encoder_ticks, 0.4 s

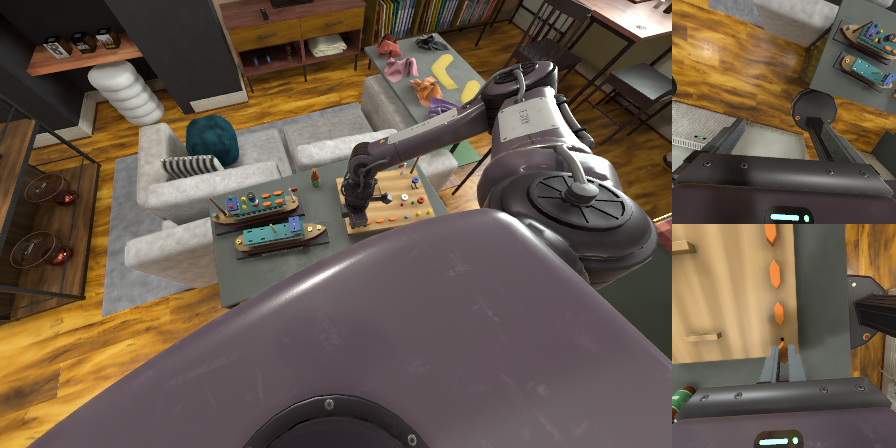R joints 73 57 -115 107 -54 -20 67, 359 -256 54, 0 0 -100, -93 36 0, 11. L joints 11 139 3 118 -77 50 120, 348 383 499, 0 0 -100, 0 -100 0, 110. Torso joints 874. Base. Head -31 65. Camera 107 -32 745, 36 -22 -90, -52 -85 0
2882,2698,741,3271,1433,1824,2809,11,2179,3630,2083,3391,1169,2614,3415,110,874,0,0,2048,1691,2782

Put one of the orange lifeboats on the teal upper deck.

2947,2642,775,3363,1315,1832,2974,0,2178,3630,2083,3390,1170,2614,3414,110,874,0,0,2048,1691,2782
